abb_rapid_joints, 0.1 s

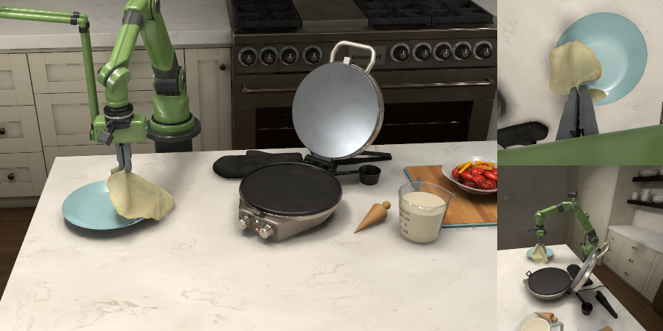R joints 12 31 83 -21 77 -31, 442 -90 1026, 0 2 -100, -5 -100 -2, 3. Camera 1797 90 1770, -88 7 -48, 8 100 0
MoveAbsJ [12.1,31.1,83.5,-20.7,77.3,-31.2], vmax, fine, tool0;
g_MoveTo 3.1;

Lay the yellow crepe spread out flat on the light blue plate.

MoveAbsJ [13.8,31.0,85.1,-16.7,73.3,-32.8], vmax, fine, tool0;
g_MoveTo 4.2;
